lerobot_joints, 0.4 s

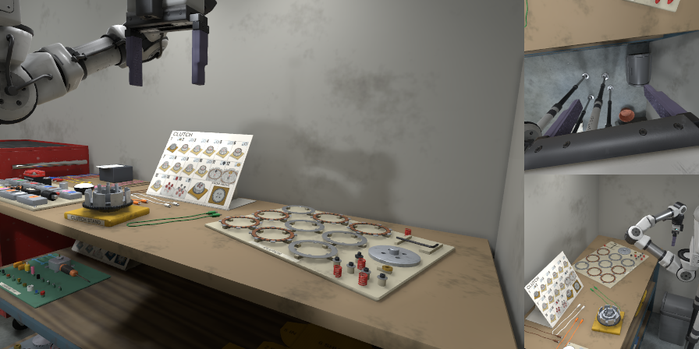R joints 0 113 56 125 51 101 44, 329 -292 368, 0 0 -100, 0 -100 0, 110. Torso joints 680. Base. Camera -91 -644 299, 91 40 -14, 40 -91 4
{"j1.pos": 0.4, "j2.pos": 113.4, "j3.pos": 56.3, "j4.pos": 124.9, "j5.pos": 51.1, "j6.pos": 101.0, "j7.pos": 43.7, "grip.pos": 100, "t1.pos": 680.1, "forward.pos": 0.0, "left.pos": 0.0, "turn_left.pos": 0.0}

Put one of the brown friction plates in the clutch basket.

{"j1.pos": 0.5, "j2.pos": 113.5, "j3.pos": 56.1, "j4.pos": 125.0, "j5.pos": 51.0, "j6.pos": 101.0, "j7.pos": 43.5, "grip.pos": 100, "t1.pos": 680.1, "forward.pos": 77.1, "left.pos": -45.0, "turn_left.pos": -1.1}
